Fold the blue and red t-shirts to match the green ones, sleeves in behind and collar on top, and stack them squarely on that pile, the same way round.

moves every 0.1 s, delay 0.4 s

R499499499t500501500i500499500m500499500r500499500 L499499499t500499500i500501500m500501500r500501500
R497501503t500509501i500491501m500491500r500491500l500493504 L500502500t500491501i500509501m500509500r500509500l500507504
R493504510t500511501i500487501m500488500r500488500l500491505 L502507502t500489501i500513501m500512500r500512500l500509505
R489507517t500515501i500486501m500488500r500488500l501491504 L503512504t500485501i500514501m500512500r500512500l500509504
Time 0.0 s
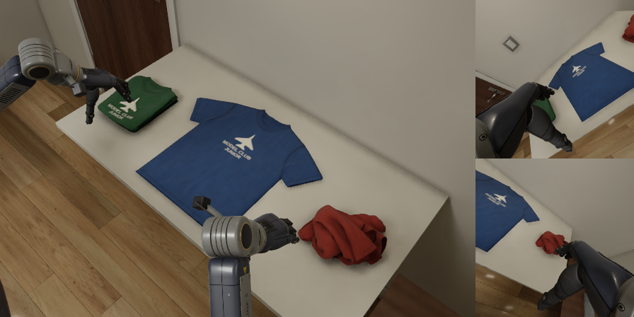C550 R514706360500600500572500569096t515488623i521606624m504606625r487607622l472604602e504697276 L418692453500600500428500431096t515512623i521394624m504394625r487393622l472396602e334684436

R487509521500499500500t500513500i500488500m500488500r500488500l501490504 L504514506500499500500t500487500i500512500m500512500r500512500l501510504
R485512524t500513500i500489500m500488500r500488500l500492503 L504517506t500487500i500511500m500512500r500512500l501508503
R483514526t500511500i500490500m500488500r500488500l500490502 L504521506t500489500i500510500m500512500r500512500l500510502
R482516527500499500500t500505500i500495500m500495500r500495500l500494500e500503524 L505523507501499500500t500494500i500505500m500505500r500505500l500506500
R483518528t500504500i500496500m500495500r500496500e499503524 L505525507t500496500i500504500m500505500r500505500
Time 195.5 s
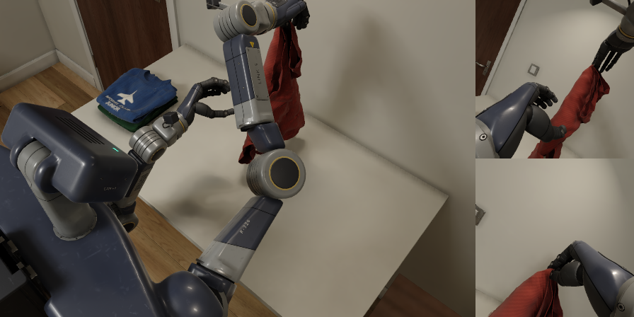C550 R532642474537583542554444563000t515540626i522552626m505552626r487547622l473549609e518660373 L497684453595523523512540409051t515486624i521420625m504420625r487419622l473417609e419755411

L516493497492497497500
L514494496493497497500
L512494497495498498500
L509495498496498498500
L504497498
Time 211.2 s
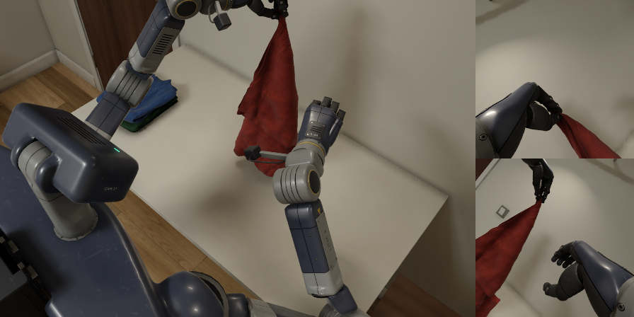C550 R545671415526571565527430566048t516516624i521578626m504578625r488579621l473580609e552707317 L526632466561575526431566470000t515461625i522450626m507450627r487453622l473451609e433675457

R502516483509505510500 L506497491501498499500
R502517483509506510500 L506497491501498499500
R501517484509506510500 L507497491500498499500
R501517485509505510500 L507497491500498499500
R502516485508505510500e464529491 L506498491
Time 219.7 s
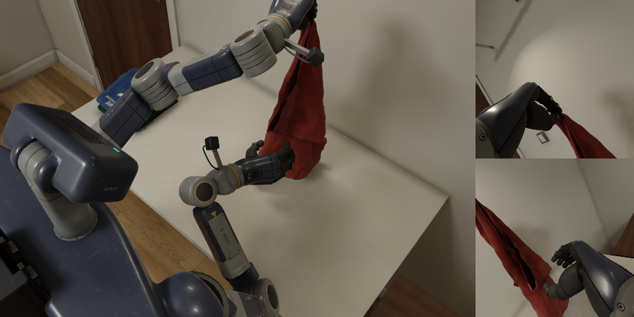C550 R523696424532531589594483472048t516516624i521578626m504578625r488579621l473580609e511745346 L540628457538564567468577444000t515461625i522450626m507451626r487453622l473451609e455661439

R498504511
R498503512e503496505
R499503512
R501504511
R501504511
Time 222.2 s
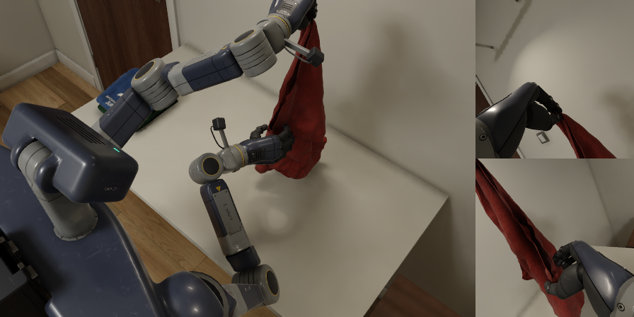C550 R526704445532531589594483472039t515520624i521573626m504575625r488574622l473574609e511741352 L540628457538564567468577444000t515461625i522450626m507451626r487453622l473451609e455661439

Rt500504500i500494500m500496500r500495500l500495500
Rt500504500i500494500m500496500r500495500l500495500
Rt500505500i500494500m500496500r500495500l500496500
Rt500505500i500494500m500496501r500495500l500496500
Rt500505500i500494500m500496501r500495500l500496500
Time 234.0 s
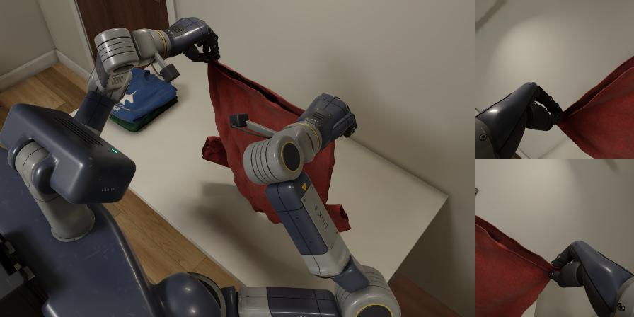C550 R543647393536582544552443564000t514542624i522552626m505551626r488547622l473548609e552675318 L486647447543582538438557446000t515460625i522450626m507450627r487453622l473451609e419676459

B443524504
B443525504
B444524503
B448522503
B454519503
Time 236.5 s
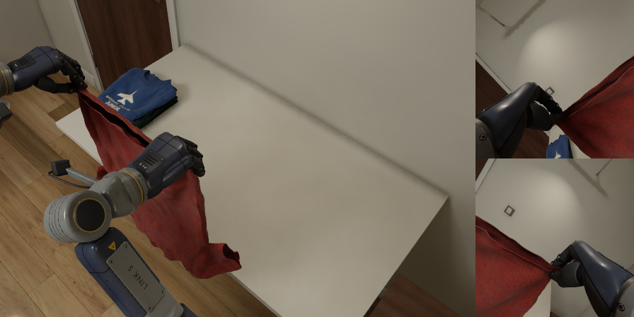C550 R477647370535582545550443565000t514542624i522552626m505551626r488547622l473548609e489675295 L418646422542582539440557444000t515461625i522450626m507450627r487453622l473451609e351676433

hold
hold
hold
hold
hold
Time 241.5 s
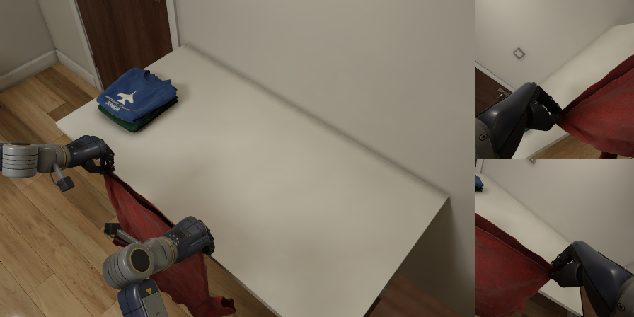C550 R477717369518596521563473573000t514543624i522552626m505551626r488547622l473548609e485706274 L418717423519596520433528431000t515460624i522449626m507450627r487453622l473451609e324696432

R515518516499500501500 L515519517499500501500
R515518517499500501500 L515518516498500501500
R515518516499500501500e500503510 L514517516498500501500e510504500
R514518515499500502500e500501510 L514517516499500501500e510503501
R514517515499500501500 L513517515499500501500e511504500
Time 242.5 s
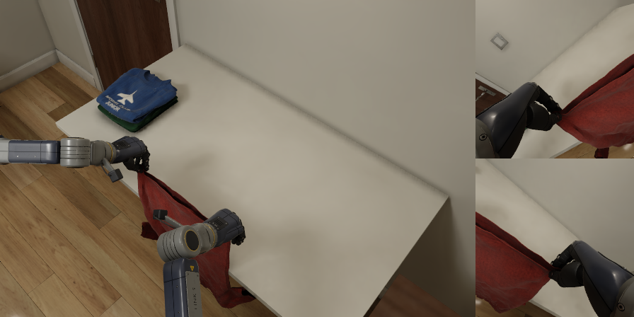C550 R494739387513598515564481574000t514543624i522552626m505552626r488547622l473548609e484712283 L435739442514598514432519430000t515460624i522449626m507450627r487453622l473451609e332704431

R513514514499500501500 L513513514499500501500
R512512513499500501500 L512512514499500501500
R512511512499500501500 L511511513499499501500
R511510512499500501500 L511511512499499501500
R510510512 L510510511e514499499
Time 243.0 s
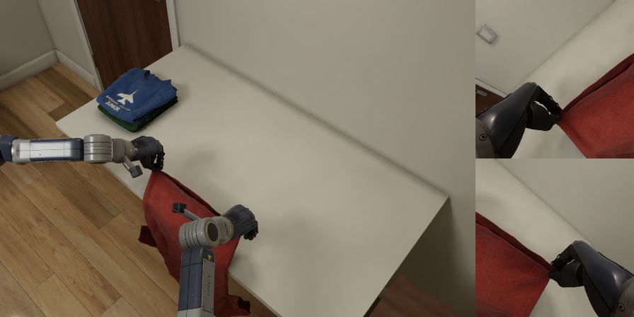C550 R502749396510599512565484575000t514543624i522552626m505552626r488547622l473548609e484714290 L443749450511599511431516429000t515460624i522449626m507450627r487453622l473451609e339707431

R510509511499500500500 L509509510499500500500e512498499
R509508510 L509508510
R508506509500500500500 L508507509500500501500
R507506508500501501500 L507506508500500501500
R507506507 L507505508
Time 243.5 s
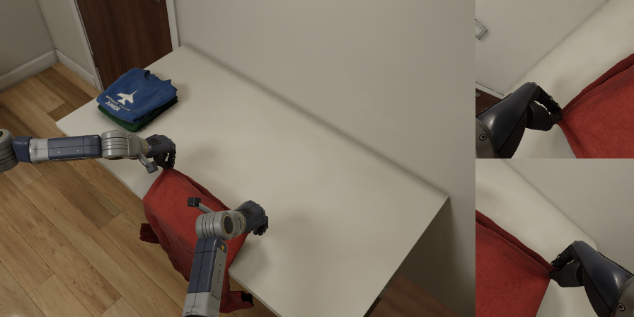C550 R509756403508599509565488575000t514543624i522552626m505552626r488547622l473548609e483714298 L449755458509599509431513428000t515460624i522449626m507450627r487453622l473451609e346708430

R506505506500500500500e500494511 L505505506499500500500
R503502503e500496507 L502503503
R500499500500500500500
R499499499
hold
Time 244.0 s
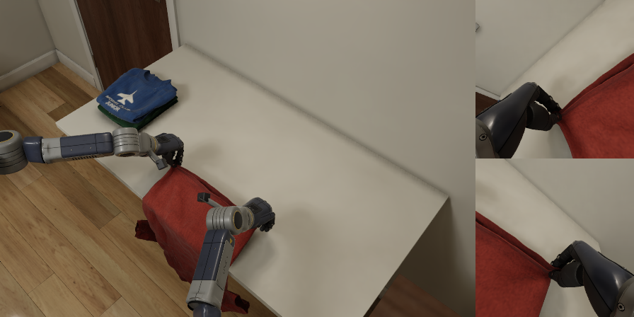C550 R513760408507599508565489575000t514543624i522552626m505552626r488547622l473548609e482713305 L454759463507599508431511428000t515460624i522449626m507450627r487453622l473451609e353708429

hold
hold
hold
hold
hold
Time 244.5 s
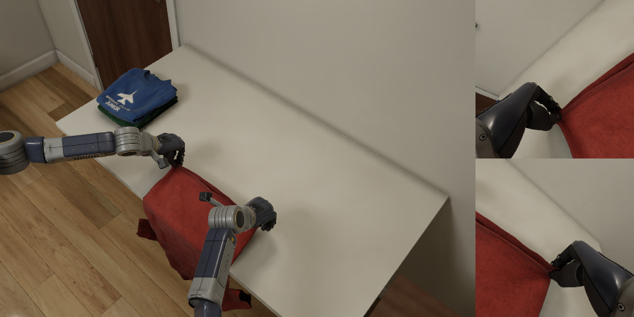C550 R514760409507599508565489575000t514543624i522552626m505552626r488547622l473548609e482712306 L454760463508599507431511428000t515460624i522449626m507450627r487453622l473451609e354708429

hold
hold
hold
hold
hold
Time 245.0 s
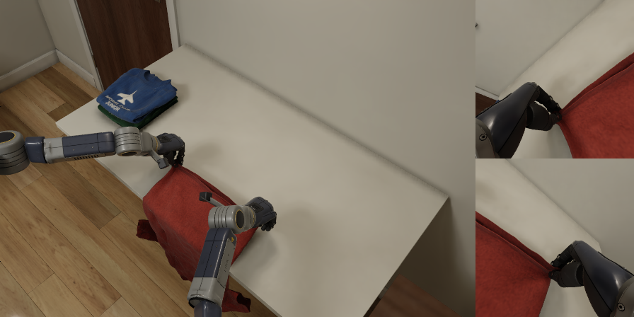C550 R514760409507599508565489575000t514543624i522552626m505552626r488547622l473548609e482712306 L454760463507599507431510428000t515460624i522449626m507450627r487453622l473451609e354708429

hold
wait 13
B504500500
B511500500
B519500500
B526501500
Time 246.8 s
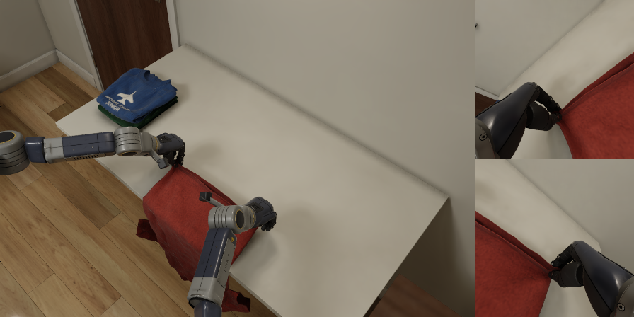C550 R514760409507599508565489575000t514543624i522552626m505552626r488547622l473548609e482712306 L454760463507599507431510428000t515460624i522449626m507450627r487453622l473451609e354708429

L501501501 B532501501
B538501501
B542501501
B546501500
B549500500
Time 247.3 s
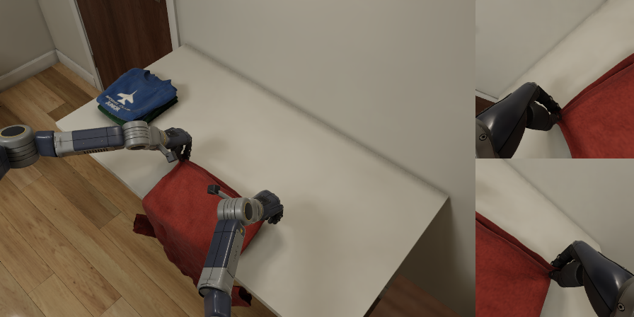C550 R520760416507599508565489575000t514543624i522552626m505552626r488547622l473548609e487712312 L461760470507599507431511428000t515460624i522449626m507450627r487453622l473451609e359708434

B552501500
B552501501
B552501501
B550501501
B547501500
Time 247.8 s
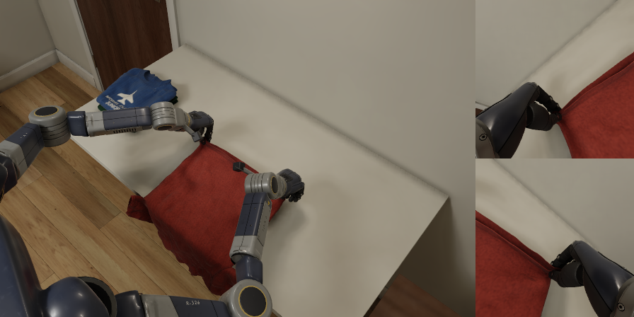C550 R537760435507599508565489575000t514543624i522552626m505552626r488547622l473548609e503712330 L477760489508599507431511428000t515460624i522449626m507450627r487453622l473451609e375708452

B543501500
B539501501
B534501501
B528500500
B521500500
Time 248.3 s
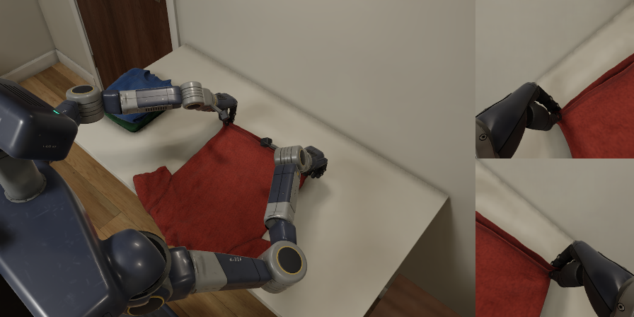C550 R556760456507599508565489575000t514543624i522552626m505552626r488547622l473548609e522712351 L496760510507599507431510428000t515460624i522449626m507450627r487453622l473451609e393708473

B513500500
B506500500
hold
hold
hold
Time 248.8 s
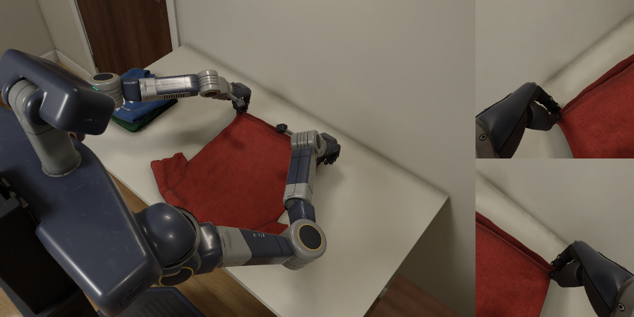C550 R566760468507599508565490575000t514543624i522552626m505552626r488547622l473548609e534712364 L506760522507599507432510428000t515460624i522449626m507450627r487453622l473451609e405708487

hold
R501503501 L501503501
R501505501499500501500 L501505502499500501500
R502507502498500502500 L501507502498500502500
R503509502498500502500 L502509502498499502500
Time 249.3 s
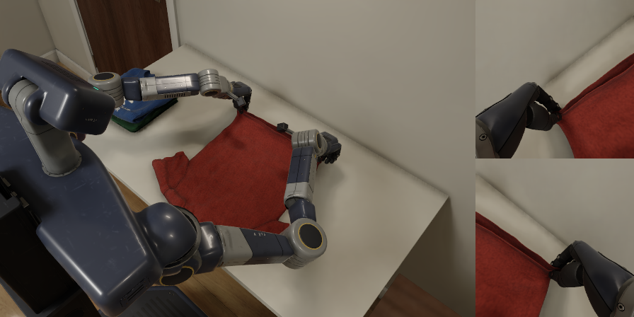C550 R566760468507599508565489575000t514543624i522552626m505552626r488547622l473548609e535712365 L507760522508599508432511428000t515460624i522449626m507450627r487453622l473451609e406708488

R503510503498500501500 L503510503498499502500
R503509503498500501500 L503510503
R502507503498500502500 L502508502499500501500
R501506501 L501506502499500502500
R500503500
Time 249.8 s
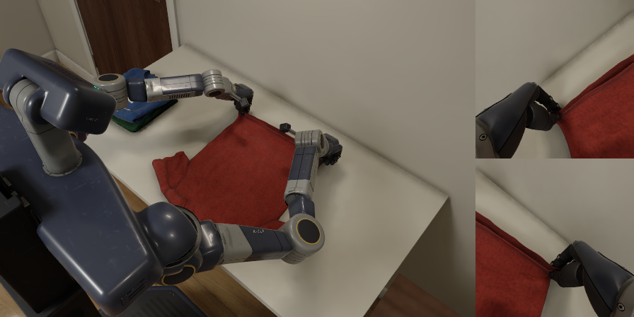C550 R568764470504600505565493576000t514543624i522553626m505552626r488547622l473548609e534712368 L508764524505600505432507427000t515460624i522449626m507450627r487453622l473451609e409708487

hold
hold
hold
hold
hold
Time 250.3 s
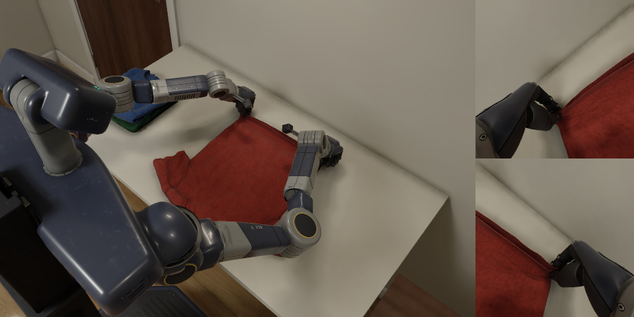C550 R569768471502600503565496576000t514543624i522553626m505552626r488547622l473548609e532713372 L509768525502600503432503427000t515460624i522449626m507450627r487453622l473451609e413709485

R500499500t506534482i497478490m500489494l500501500 L500500500t504466482i497520490
R501499501t504521490i498488495m500497497r499507501l498506501 L501500501t503479490i498510495m498505495r500494501l499494501
R501499501t502497498i499506499m500511499r499515501l497517501 L501500501t501502498i499492500m497489498r499484501l498483501
R501500501t501481500i499516500m500518499r500519500l499522500 L501500501t500517500i499483500m498483499r500478500l499480501
Rt502477501i499518499m500517500l501518499 Lt501520501i500481499m498480500l500486500
R500499501t501480501i500515499r501508499l502508499 L501499500t500518501i500485499m499487500r501490499l501494499
R500499501500500500500t500493500i500506499r500506500l501504500 L501499501t500507501i500494500l501495499
R501499501i500501500l501502500 L501499501t500501500m500499499
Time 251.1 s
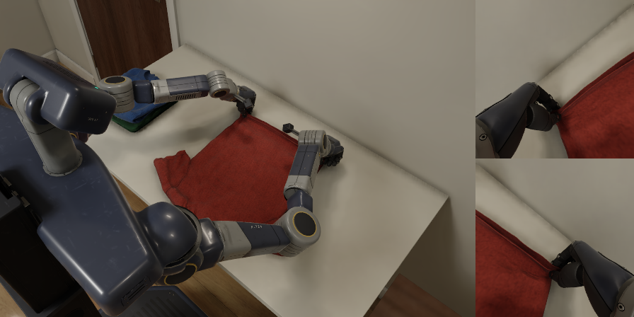C550 R569768471502600503565496576000t513543623i522554626m504555625r487553622l471555610e532712373 L510768526502600503432503427000t515459623i521447626m505447626r487447623l472445610e414709485

R501499501r500503500
R501499501 L501500500i500501500m500501500
L501500501
R500500500 L501499501
R501500501 L501499501
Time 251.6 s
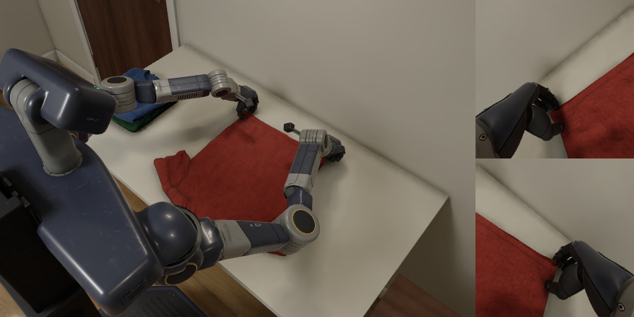C550 R570768472502600503565496576035t515522624i521572625m504571625r488570622l472573609e532712374 L510768527502600503432503427035t515479624i521428625m504428625r488429622l472428610e415709485

hold
R500499500
hold
hold
hold
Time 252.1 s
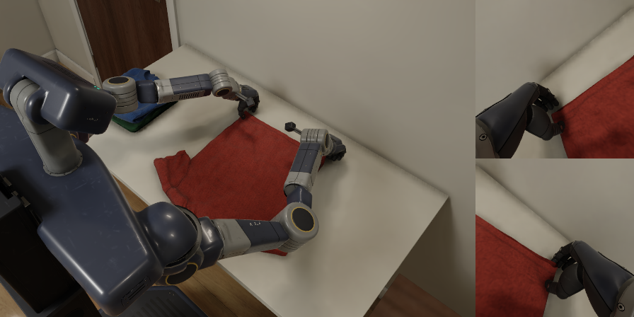C550 R571768473502600503565496576034t515522624i521571625m504572625r488571622l473574609e531712376 L511768528502600503432503427034t515478624i521429626m504429625r488429622l472427610e416709484

hold
R502499502 L502499503
R505499506501500499500 L505499506501500499500
R507499508 L507499508
R507499508501500499500 L508499508501500498500
R505498506502500498500 L506498506502500498500
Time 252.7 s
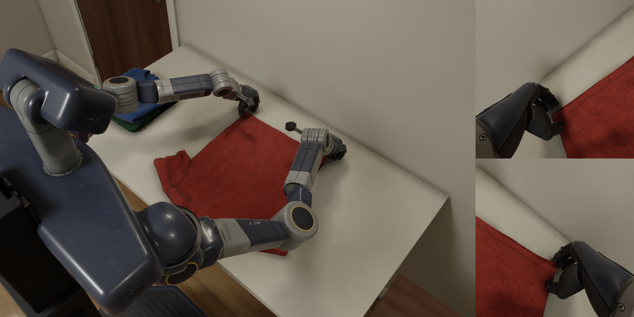C550 R572768474502600503565496576034t515522624i521571625m504572625r488571622l473574609e531712376 L512768528502600503432503427034t515478624i521429625m504429625r488429622l472427610e417709484

R503496504 L503497503
R501490501502500498500 L501490501502500499500
R500483500 L500483500502500498500
R500481498501500499500 L499480500e496490504
R499480498501499499500e505491497 L498480499501501499500
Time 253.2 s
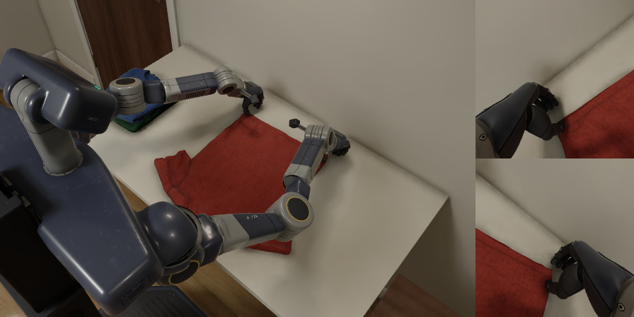C550 R575768478504600505565493576035t515522624i521571625m504572625r488571622l473574609e529710381 L516768532504600505432507427034t515478624i521429625m504429625r488429622l472427610e422708482

R498482498501497499500 L498482498501504499500
R497484497500495500500 L498485497500506500500
R495486495499495501500 L497486496499507501500
R494485494499495501500 L496486495499507501500
R494485492500494500500 L494486495500506500500
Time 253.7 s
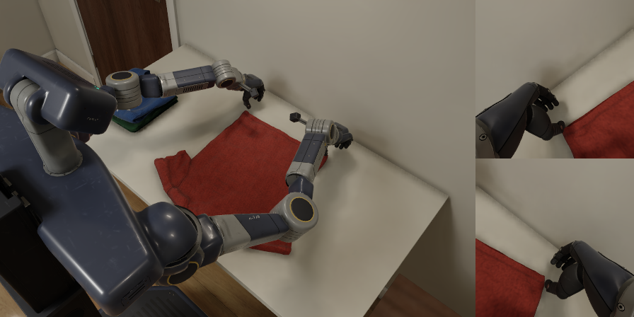C550 R576759479507599508564490576035t515522624i521571625m504572625r488571622l473574609e531708379 L516759533507599508431510428034t515478624i521429625m504429625r488429622l472427610e420704484

R492486491500494500500 L493486493500506500500
R491487490499495501500 L492487492499506500500
R490487490499495501500 L493488491499507501500
R489488488499495501500 L492490491499506501500
R489489487500495500500 L492490490500506500500
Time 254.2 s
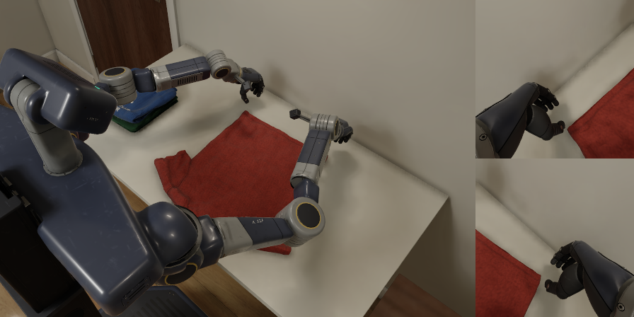C550 R573751475505600507555491583035t515522624i521571625m504572625r488571622l473574609e535706373 L514751530507600506422509438034t515478624i521429625m504429625r488429622l472427610e414702487

R490491489500496500500e504498489 L491492491500505500500
R490492490499496501500e503497492 L492493492499504501500
R491493491499497501500e502498493 L493494493499504501500
R493495492500498500500 L494496493500503500500
R496497495 L496498496
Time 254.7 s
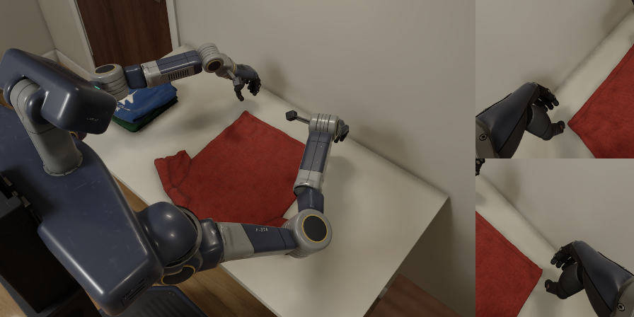C550 R568745470504600507548492588035t515522624i521571625m504572625r488571622l473574609e537706367 L510746526507600505415508447034t515478624i521429625m504429625r488429622l472427610e409702489

R498499498500499500500 L499499498500501500500
hold
hold
R493499497500499500500t500498500i500503500m500503500r500503500l500503500 L499499499500501500500
R485498494499497500500 L499499499500502500500
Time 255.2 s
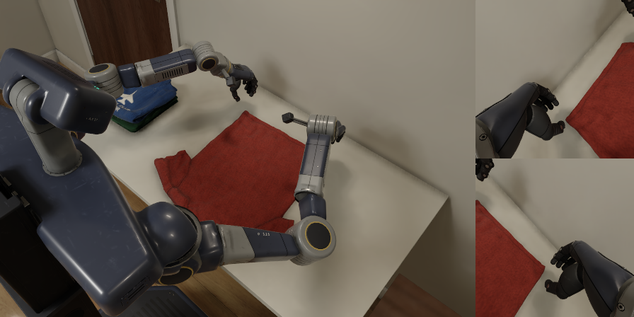C550 R565743466503600506544493589035t515522624i521571625m504572625r488571622l473574609e538705363 L507744523506600504413507451034t515478624i521429625m504429625r488429622l472427610e405702489

R481498492499495500500m500502500 L499500500500503501500
R478498491499494501500r500501500 L500501499501504501500
R475499491499494501500 L500500499501505500500
R473498491499494500500e501502493 L500500499500506500500
R469498490499493500500e501501492 L499501500500506501500
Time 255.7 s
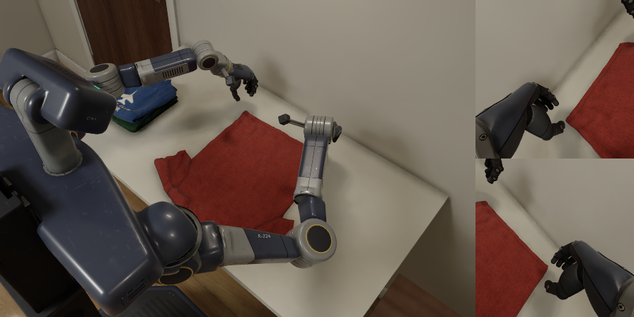C550 R561742465503600506541493591038t515521624i521574625m504574625r488574622l473576609e538705361 L508744524506600503412507454034t515478624i521429625m504429625r488429622l472427610e405702489

R467498490499492501500e500503493 L500501500501506501500
R465499490498491501500e500502496 L500501500501507501500
R463499490498491500500 L499501499501507501500
R462498491499491500500 L499501500501507501500
R463499492498491501500 L499501500501507501500
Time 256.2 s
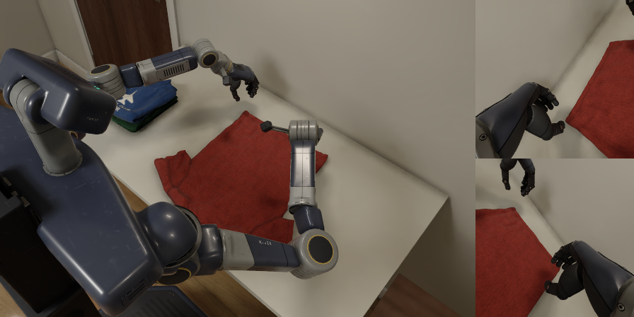C550 R546742460502600505529495596039t515520624i521574625m504574625r488574622l473576609e539707356 L508745524505600504407506463034t515478624i521429625m504429625r488429622l472427610e406702489

R463500493498491501500 L500501499501507501500
R463500494499491501500e500500504 L500501499501507501500e505497499
R463499495499491501500 L499501499501507500500
R463499495499492500500 L499501499501507500500
R463500495499492500500 L499502499501506501500
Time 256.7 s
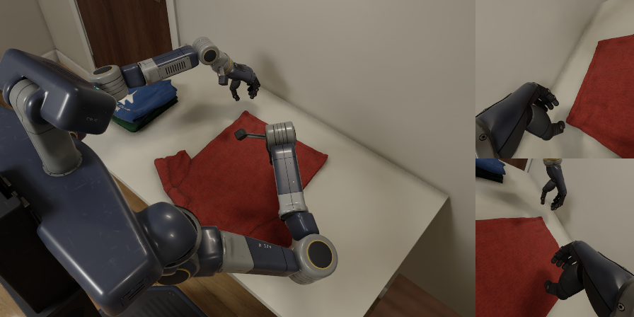C550 R526741456501600501512498599039t515520624i521574625m504574625r488574622l473576609e538709354 L508746524503600505403504476034t515478624i521429625m504429625r488429622l472427610e408703489

R463500496500492500500 L499502499502506501500
R463501498500493500500 L499501498502506501500
R463502498500493500500e497499514 L499501498501506501500
R462502499500493500500 L499501498501506500500
R462502500500493500500 L499502498502506500500
